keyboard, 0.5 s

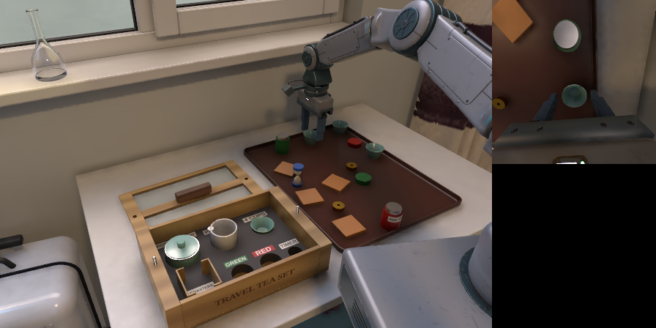R 187 550 1012, 0 100 0, -45 0 89, 64. Base. Camera 594, -1 55 84, 100 1 0

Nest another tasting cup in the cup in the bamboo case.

> a1 f3 x23
